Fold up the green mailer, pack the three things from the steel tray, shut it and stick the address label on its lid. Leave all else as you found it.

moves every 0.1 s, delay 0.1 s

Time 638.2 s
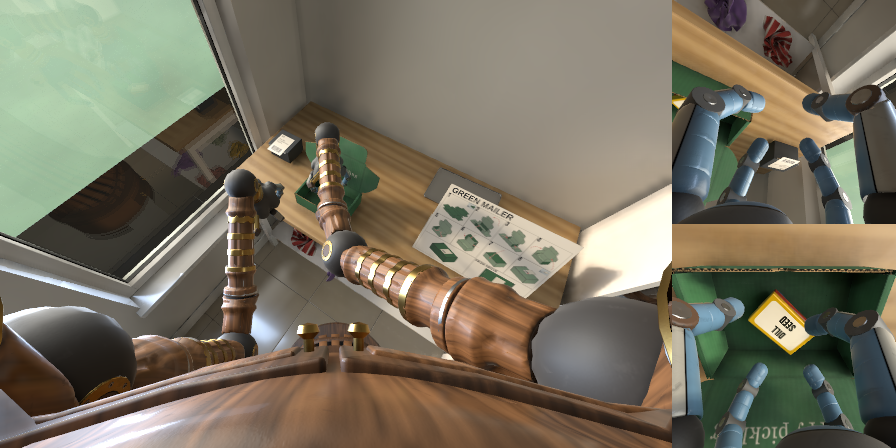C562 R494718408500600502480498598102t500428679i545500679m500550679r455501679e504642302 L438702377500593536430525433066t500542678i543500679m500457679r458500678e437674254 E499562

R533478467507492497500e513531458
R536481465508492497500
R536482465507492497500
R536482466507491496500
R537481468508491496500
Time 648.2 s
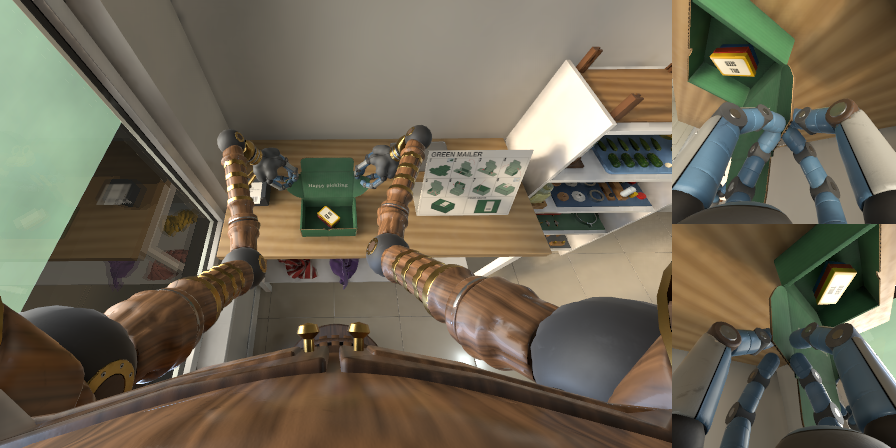C562 R528710414447584513415449486027t500476679i523500678m501523678r478500678e530652306 L455710414553584514415551513013t500518675i512500671m504485674r490500671e440659302 E499562

R496498494494514501500m497501501e490499496 L506498494494485498500m496502500
R496498494493514502500t500502499m497501501 L506498494494486498500t500498499i502500502m496500500r497500502
R495498494493514502500 L506498494493486498500t500501500i504500503m496498501r496500503
R495498494493513502500t500503498m496501500 L505498495494487497500t500501501i505500503m497497502r495500503
R497498495496508502500m496501500 L504498496496492498500t500502501i505500503m497496502r495500503
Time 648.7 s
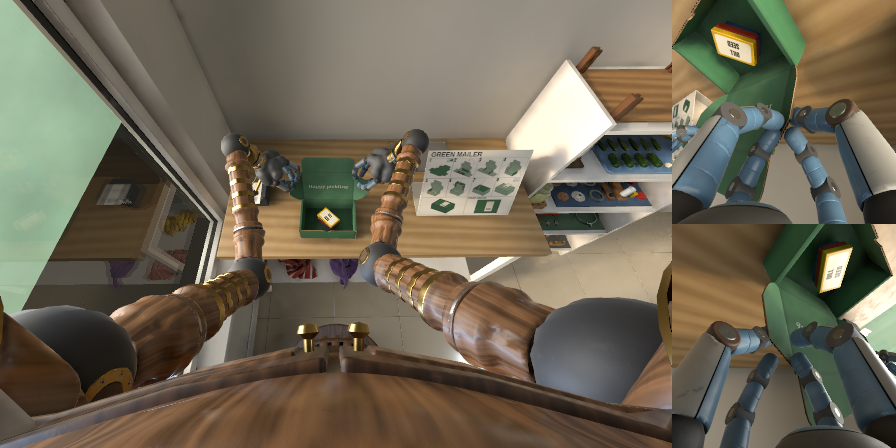C562 R526710412450585517416448516030t500474680i524500678m502524679r477500679e525653301 L457710411549585518416552483016t500519677i515500675m503484675r485500675e443661296 E499562

Rt500504498m496501500 Li505500502m497496502r495500502
Rt500504498 Lt500501500
R499499500m496500500 Lm499497501r497500501
R499499499499501501500t500501498i503500500m496503500r496500500 L501500499499500499500i502500501
R497498494495503506500t500494498i509500500m496510499r491500500 L503499497495501494500t500504501i505500501m499495501r495500501
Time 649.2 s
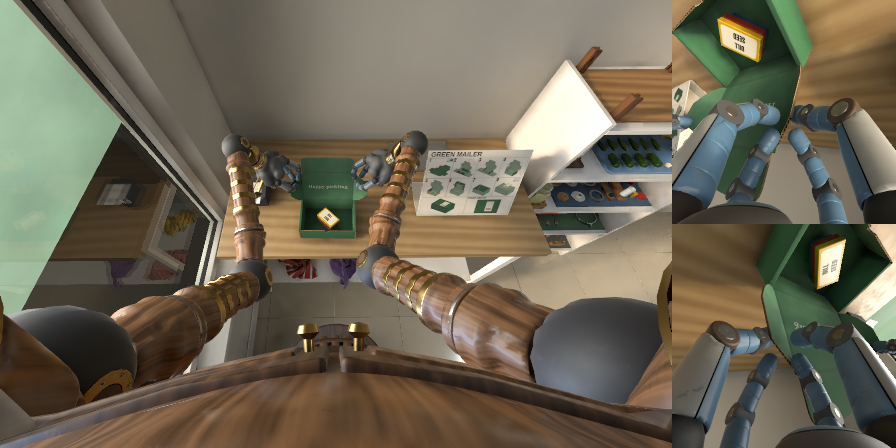C562 R525709411450585518418447523030t500475679i524500678m501525679r477500679e524654300 L458709411549585518419553475023t500522678i521500678m501480677r479500678e444662295 E499562

R496497490491504511500t500488498i513500500m496516499r487500500 L505498496491501488500t500510501i511500501m499489501r489500501
R496498491489504514500t500488499m496516500 L505498498490501485500t500512501i514500501m499486501r486500501
R495499493490504515500t500491499m497514500 L505499498491501484500t500511500m500488501r488500501
R495499496492503516500t500494501m497510501e505488520 L505498499492499484500t500508500
R496499499494502518500t500499501i496500499m500498500r504500499e508487523 L506499499494498483500m500495501r497500500
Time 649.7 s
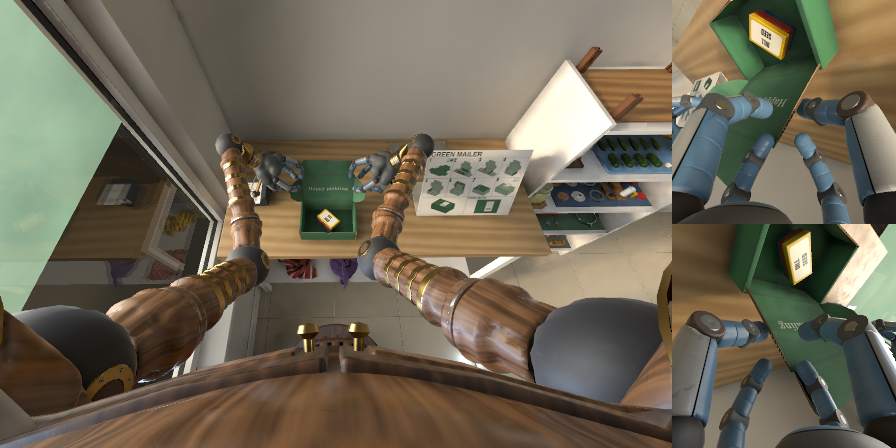C562 R523709407435575510432436537057t500462677i536500678m499539678r464500679e525651305 L460709409567574505431564468048t500534679i534500679m500467678r466500679e442657304 E499562

R497499500496501518500t500509498i486500494m502484495r514500494 L504499500496499482500t500503500
R498500501498500518500t500519493i475500488m502471489r525500488 L503501500498500482500m499497500
R499501501499499518500t500523490i472500485m501469485r528500485 L502501502499501482500t500499500
R499502501500498518500t500513494i485500492m500483492r517500491 L503502501500502483500t500497499i497500499m499504499r504500499
R498502498502495515500t500504500i495498499m500499502r506501499 L504501498502505486500t500494498i492500497m499510497r508500497
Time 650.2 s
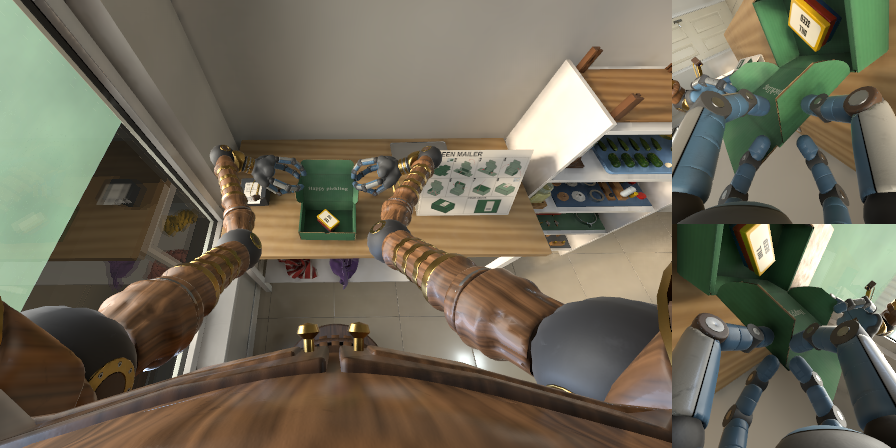C562 R520708408413549506457420542024t500474673i519502671m500517669r482499671e533646315 L463708410588548500455581462059t500540679i536500679m501462679r463500679e437651314 E499562

R497503495504493512500t500494505i507498506m500510507r490501507 L504502495504508489500t500491497i488500495m500515495r513500495
R497503488508492507500t500491506i514497508m500513508r482501510 L503502488508508493500i489500495
R496505481513493502500t500491505i515497507m500513506r480501510 L502502480513507498500i493500497m500505498r508500497
R496506476516495499500t500492504i518496508m500513506r477501511 L503504476516504500500t500497500i497501500m500499501r504500499
R496506475518498499500t500493503i518496506m500512504r474501511 L503505475518502500500t500500501i500502501m500495502r501500500
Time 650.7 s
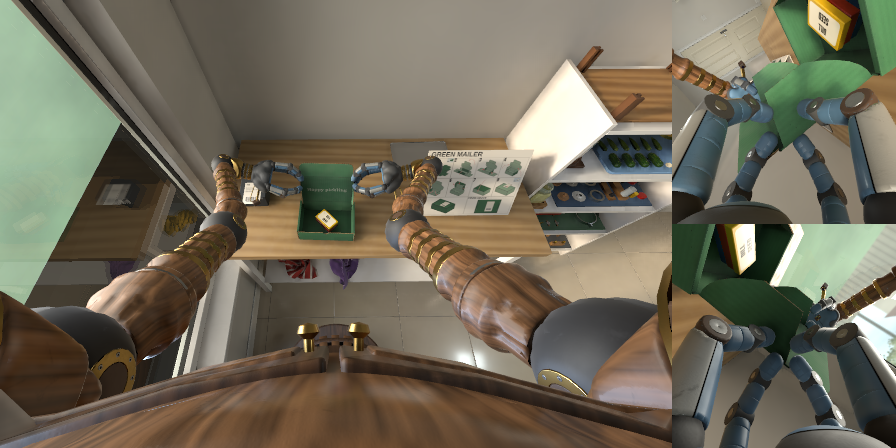C562 R520709403405532499469408526035t500471676i523503674m500525675r484499670e542645317 L463709405594533493467591477039t500534677i528498676m500476674r471500676e430646318 E499562

R495508476518499500500i516496505r472500511e486517474 L504507476518501499500t500502501i502503501m500494503r499500501
R496509478518499500500t500496501i511497502r486501504e489515474 L503509478518501499500i503503501m499494502r498501501
R498511480518500500500t500496501i502499500r500500499e493516473 L503511479518501499500t500503501i504503501m499495502r498501501
R499512480518500500500t500496501i496501499m499503501r506500498e496516472 L503512480518500499500m499496501r498501501
R499513481519500500500i494501498e498515473 L503514480518500499500t500504502m500497501
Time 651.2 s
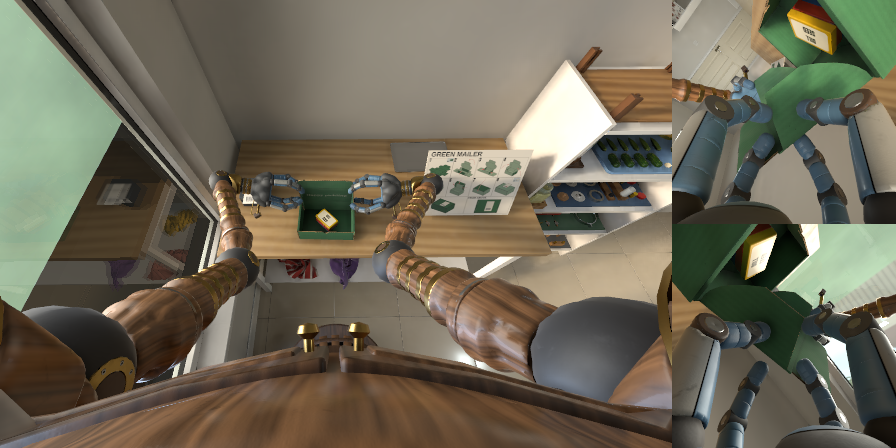C562 R519713393406532509467406493052t500465678i543499680m501536679r458500680e534655302 L464713395594533502467594510045t500534677i529496677m500469677r468500677e436659301 E499562

R500514481519500500500i494500498e500513474 L502515481519500499500i503504502r498500501
R500516482518500499500i494499499e504513474 L502516482519500499500
R499516484518500499500i495499499m500499500e512515471 L502516484519500499500i502504501
R499517485519500500500i495498499e514514473 L501517485519500500500m500499500
R500518485519500501500 L501518486518500500500
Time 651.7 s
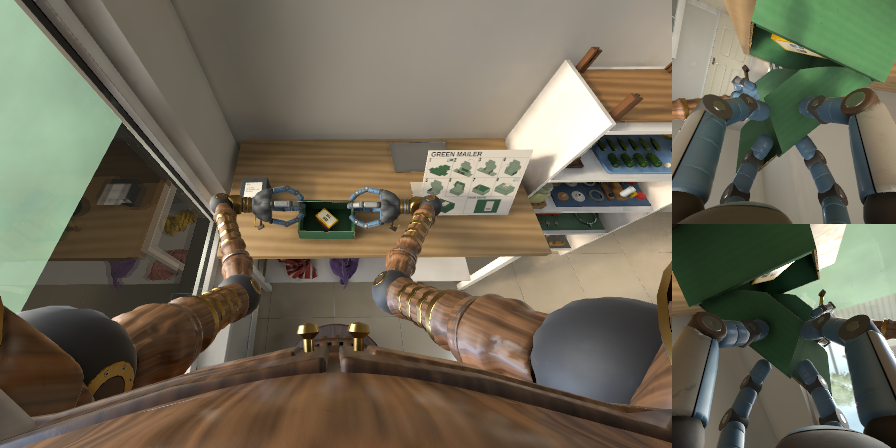C562 R518721384406529519465415460056t500462679i537501679m500538679r463500679e535664286 L464721386595528513469585542051t500537679i532497678m500467678r466500679e436666287 E499562

R500518487518500501500t500501501 L501519487518500500500
R500518489517501500500i497497499 L501519488518499500500t500501500
R499512492512500500500 L501513492512499500500m500499501
R500504496t500502499 L501505496505500500500
R504500499i499498499 L496500499
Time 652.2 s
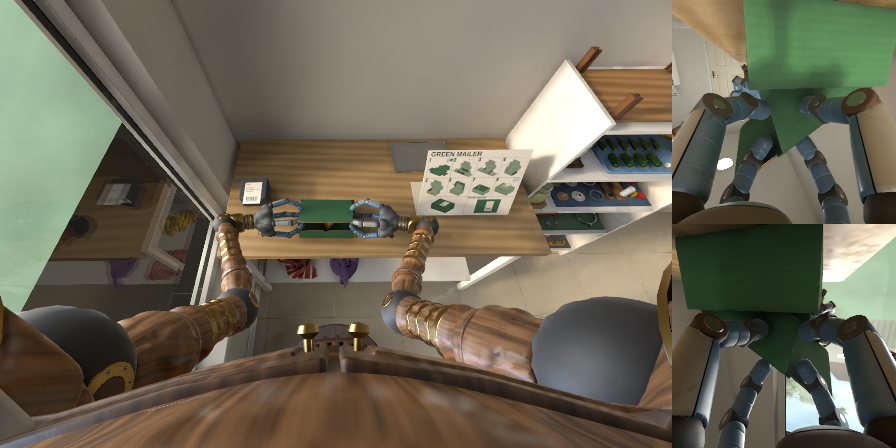C562 R518730379407522528465432436056t500461680i535500679m500537679r463500679e540668276 L463729381595522522470568566053t500538679i533499678m500466678r465499679e435669280 E499562

R510499499500500500500t500503499r501500500 L490500499
R517499498e511501503 L484499499t500499500i504501501m500498500r499501500
R522499498t500500499i501500500e514500506 L480499499i505502501
R525499498t500499500i502501501e513499509 L477499500
R524499499i502502501e513499509 L477499499i502501500r499500500
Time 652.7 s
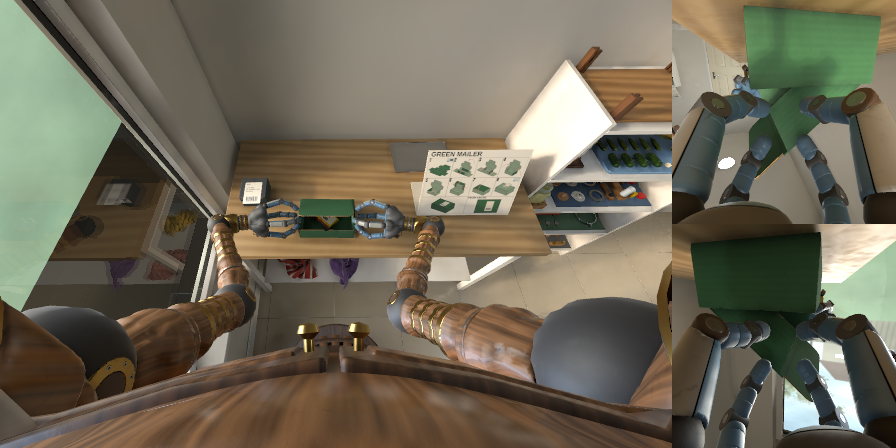C562 R525730378406522528465432435053t500464679i534498678m500537679r463500679e544668277 L457730381595521522470568567054t500537679i536499679m500464679r464500679e433668283 E499562

R516499498e510499506 L485499499
L495499499i499500500
hold
hold
hold
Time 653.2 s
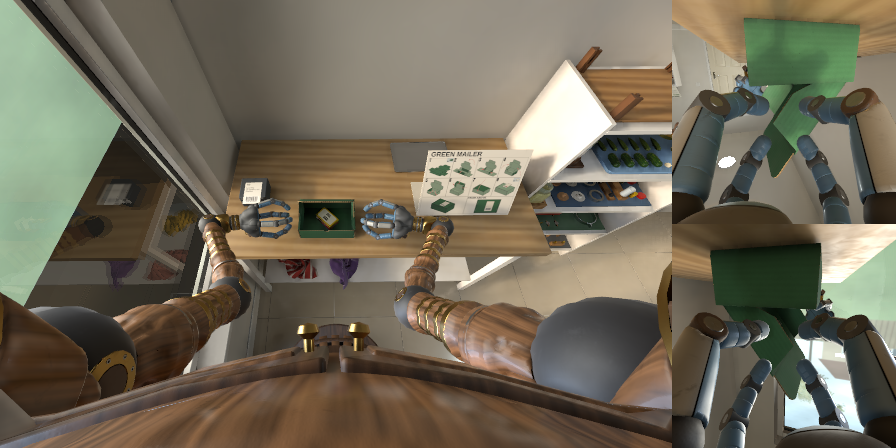C562 R531730378406522528465432435054t500463679i536500679m500537679r463500679e548668278 L450730381595521522470568567054t500537679i537500679m500463679r463500679e430666286 E499562

hold
hold
R500498498 L501499498
hold
L500498498
hold
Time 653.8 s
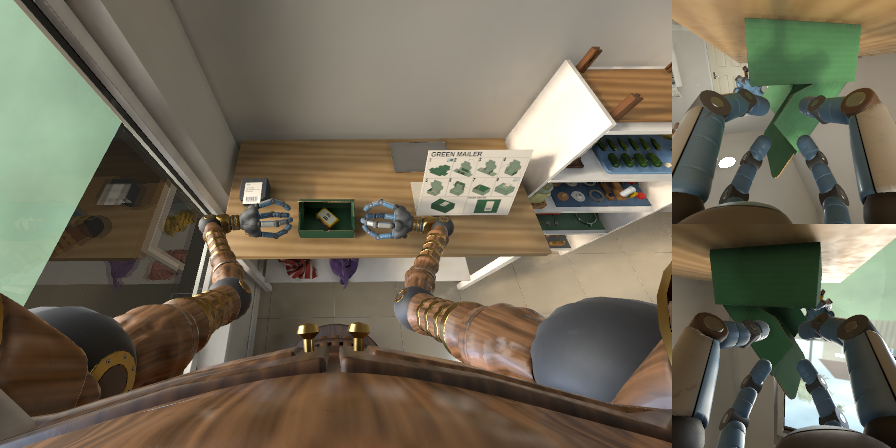C562 R531729378406522528465432435054t500463679i536500679m500537679r463500679e548669278 L450730381595522522470568567054t500537679i537500679m500463679r463500679e430666286 E499562

hold
R498489508500500499500 L506495494493497498500t500497500i497500500m500503500r503500500
R497479517500500497500 L510490489486494496500t500496498i493500497m500507497r508500497
R496475519500500496500 L512489485485492496500t500499500i498500500m500502500r503500500
R496475518500500496500 L512488485485492495500t500497499i495500498m500505498r505500498
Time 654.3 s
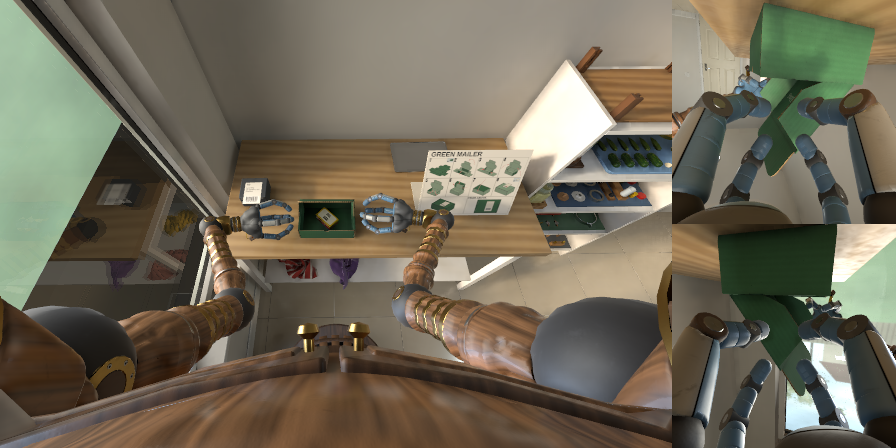C562 R531724383407525528463433435054t500463679i536500679m500537679r463500679e547668279 L452727378594522524468577555047t500534678i533500678m500467678r467500678e433669279 E499562

R495475519500499495500 L512488485485492494500t500493498i489500496m500511496r511500496
R493476519500499494500 L511488487485492495500t500501500i500499500m500499500r500499500
R492478518500500493500 L511488487484492495500t500498500i496500499m500504499r505500499
R490479517500500492500 L512488487485493494500t500504502i508500503m500493503r492500503
R489480516499499491500e488493512 L512488486485493494500
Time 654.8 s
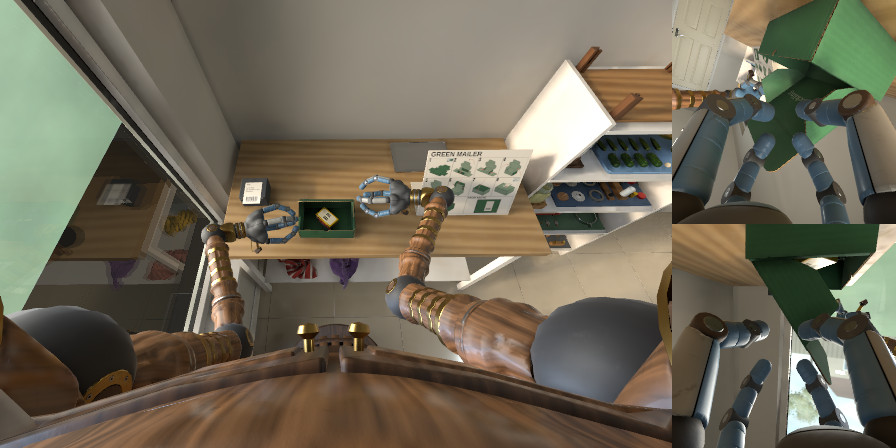C562 R527712394410536526456437436054t500463679i536500679m500537679r463500679e543666284 L459721371592524531468592524041t500532677i528500676m500471676r473500677e433673259 E499562

R488482514499499490500e487493512 L512488487485492494500t500502501
R487486511500499489500 L511489489485492494500
R488491507500499489500 L512489490485493495500
R488494504499499489500 L512488491485493495500e491499478
R488496504499499489500 L512488492485492495500e491498479
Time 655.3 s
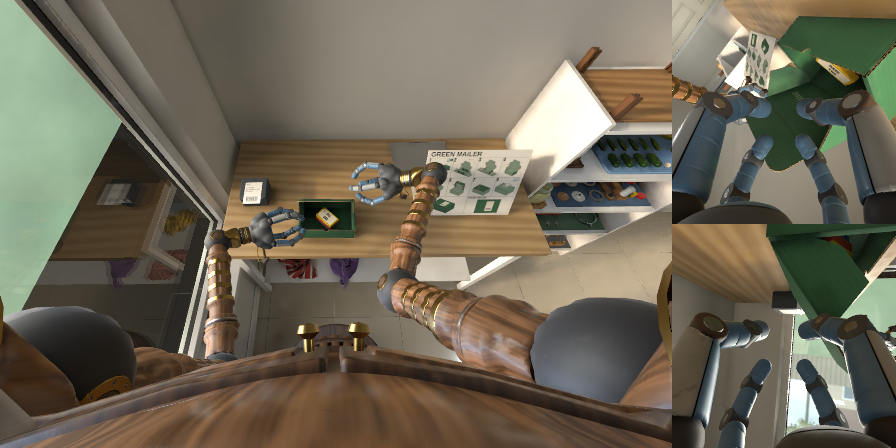C562 R521705401419554524446446436054t500463679i536500679m500537679r463500679e538664288 L465715366589526537475596491048t500534679i534500678m500467678r466500679e430674242 E499562

R488497503500499490500 L512489493485492495500
R488498502500499490500 L511489494486492495500
R488500503499499489500 L512489495486493495500
R488502504499499489500 L512489496485493495500
R488504504500499489500 L512490498485493495500
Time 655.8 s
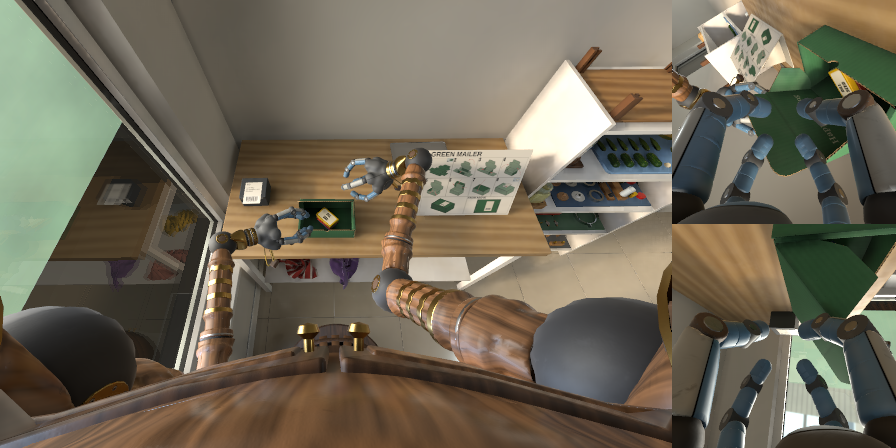C562 R514705403431570521437457435054t500463679i536500679m500537679r463500679e534663289 L471709363586531542487590459048t500534679i534500678m500467678r466500679e426673232 E499562

R489505504500499489500 L512490498485493495500
R489506505499499489500 L512489499485492495500
R488508506499499489500 L512489499485493495500
R487510506500499489500 L511490500485493496500
R488511507500500489500e488493508 L511490502485493496500
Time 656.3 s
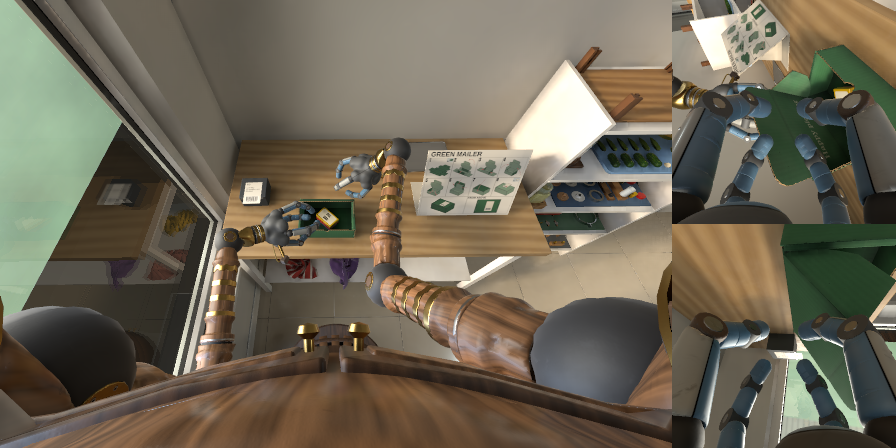C562 R508710407447583518431470435054t500463679i536500679m500537679r463500679e530661291 L477704363582537543502574433048t500534679i534500678m500467678r466500679e425672228 E499562

R488512508500500489500 L512490503485493495500
R488513508500499489500 L512490503485492495500
R488515509500499489500 L512490503484492496500
R488517510500499489500 L512489504484493496500
R488518511499499489500 L512490505485493496500
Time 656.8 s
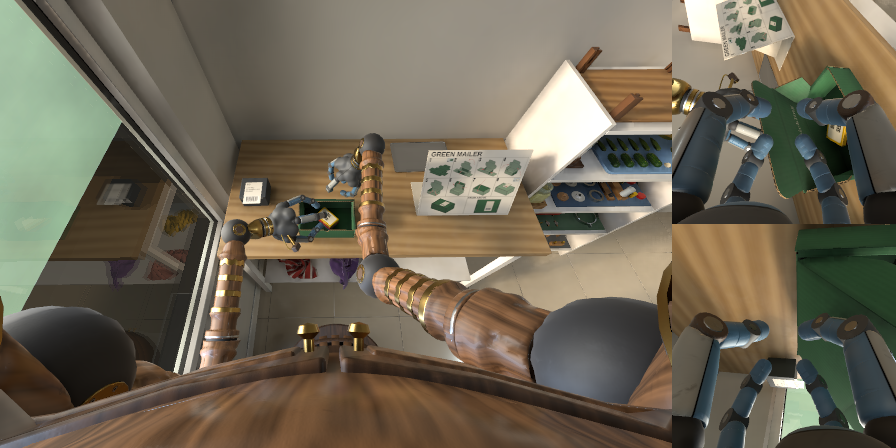C562 R502719412465592516427483434054t500463679i536500679m500537679r463500679e525656296 L483699365579544543519550415048t500534679i534500678m500467678r466500679e426672230 E499562

R488519511499500489500 L512491506485493496500
R488519511500500489500 L512490507485493495500
R488519511501499489500 L512490507485493495500
R488519512500499489500 L512490506485493496500
R488519511500499489500 L512490506485493496500
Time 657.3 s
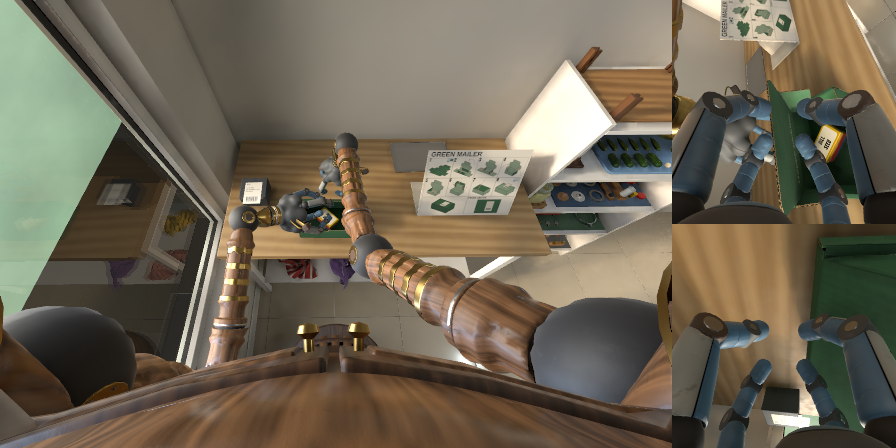C562 R495731419484598513427497432054t500463679i536500679m500537679r463500679e520649306 L490694369577549540534521408048t500534679i534500678m500467678r466500679e429673236 E499562

R489517510500499490500 L511492506486493496500
R490516509500500491500 L507495504491496498500
R493511506501500494500
L502499499500500500500
R501499498501500499500
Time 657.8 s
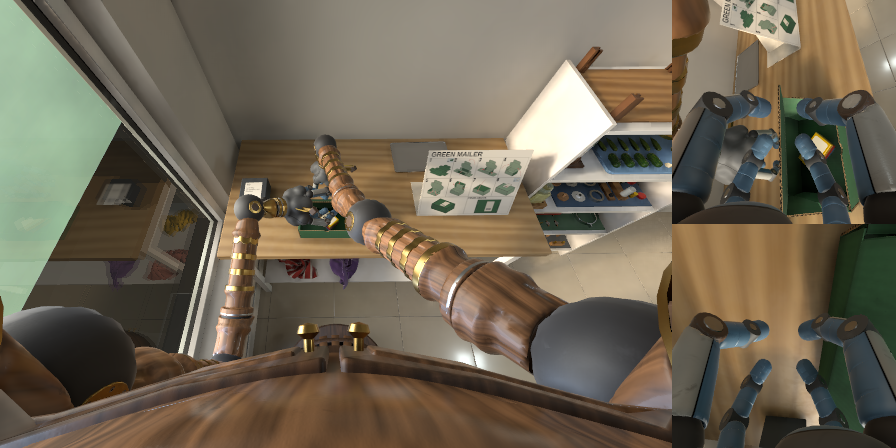C562 R491740424500599512428508431054t500463679i536500679m500537679r463500679e518634321 L493691371576553537542503409048t500534679i534500678m500467678r466500679e432674242 E499562

hold
L501499498
hold
hold
R502499498
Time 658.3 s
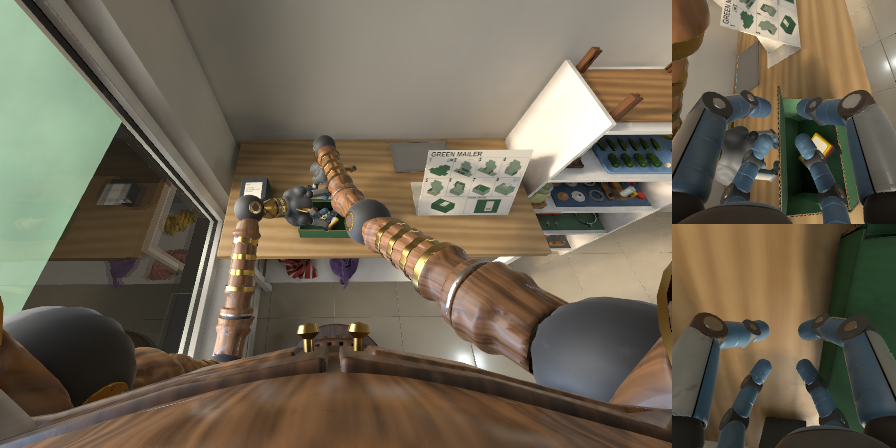C562 R491739425501599512428509431054t500463679i536500679m500537679r463500679e518634321 L493691371576553537542503409048t500534679i534500678m500467678r466500679e432674242 E499562

hold
hold
hold
L501504505498499499500t500496500i496500500m500504500r505500500
L502508511496498499500
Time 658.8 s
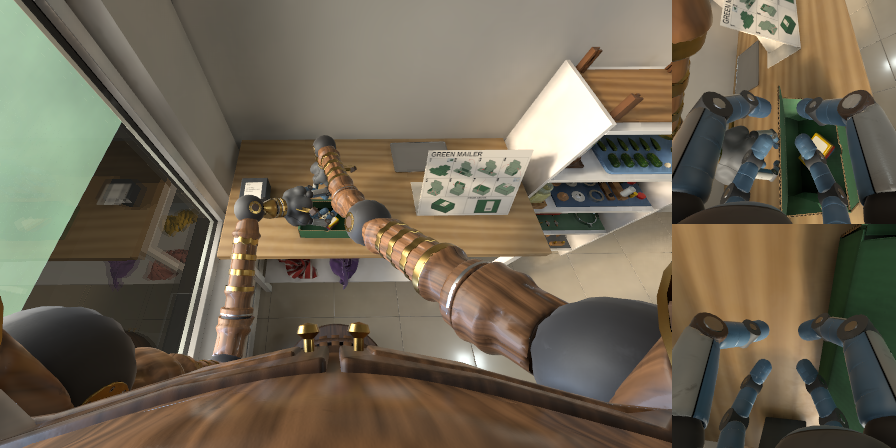C562 R491740425501599512428509431054t500463679i536500679m500537679r463500679e518634321 L493691371576553537542503409047t500534679i534500678m500467678r466500679e432674242 E499562

L502509512495498499500t500495500i496500500m500504500r505500500
L502509511495499499500t500496500i496500500m500504500r505500500
L501506506497499500500t500496500i496500500m500504500r505500500
L500501502t500496500i496500500m500504500r505500500
L499500499t500496500i496500500m500505500r505500500
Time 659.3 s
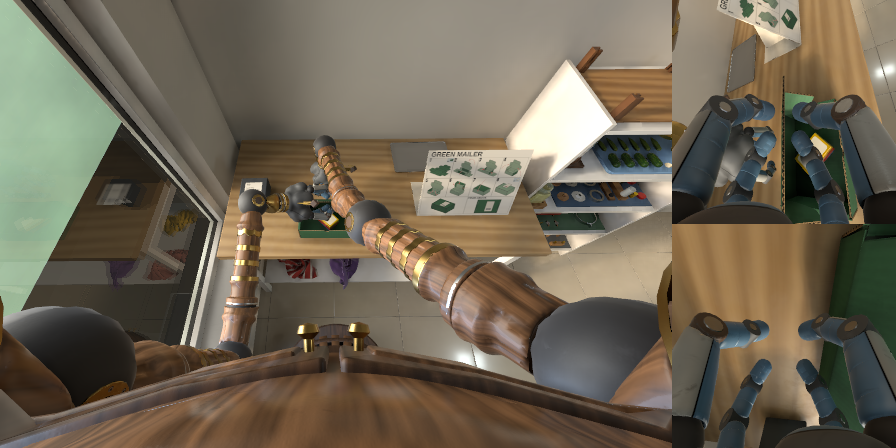C562 R491740425501599512428509431054t500463679i536500679m500537679r463500679e518634321 L494696377576554535544495411034t500527679i528500679m500473679r474500679e434674248 E499562

L499500499500500500500t500496500i496500500m500504500r505500500
L500501500t500496500i495500500m500505500r505500500
L500501501t500496500i495500500m500505500r506500500
L499501500t500495500i495500500m500505500r506500500
Lt500495500i495500500m500505500r506500500
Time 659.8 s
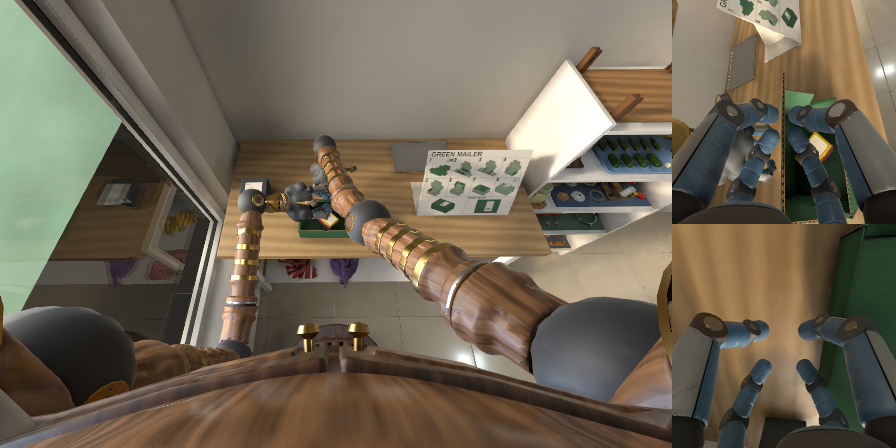C562 R491740425501599512428509431054t500463679i536500679m500537679r463500679e518634321 L493697377576554535544495411022t500520679i521500679m500479679r481500679e435674249 E499562

R502499496 L500501499t500495500i495500500m500505500r506500499
R502500494 L500501499501500500500t500495500i495500500m500505500r506500499
R501501493 L500503497507500500500t500495500i495500500m500505500r506500500
R501501494500500501500 L500505494514500500500t500495500i494500500m500501500r503500500
R501501494 L500506492517500500500t500495500i499500500r500500499
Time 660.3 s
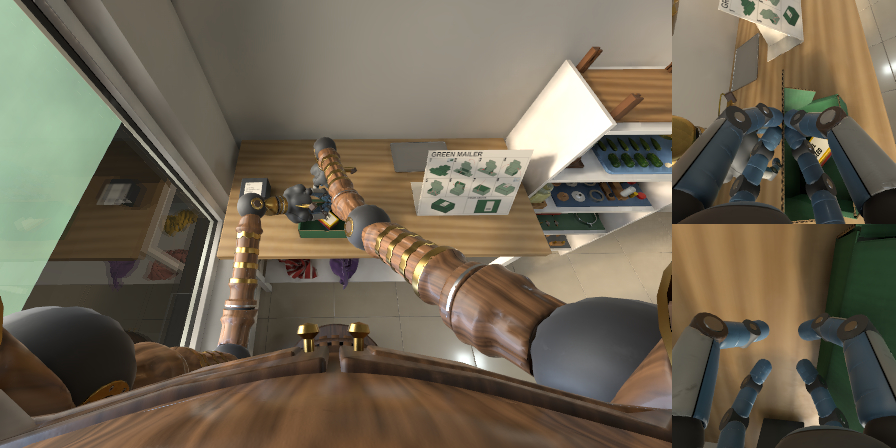C562 R491740423500599512428509431054t500463679i536500679m500537679r463500679e518636319 L492698377576552539544502410008t500513679i516500680m501485680r488501680e434674247 E499562

R501501494 L501507491518500500500t500494499i499500499
L501508492519500500500t500496499i495500498m499503499r503500499
L501508493518500500500t500491494i483501491m499515492r516500492
L501510493518499500500t500483488i471502482m499526483r528500483
L501511493518499500500t500477483i463501473m499533476r536500474e491497484
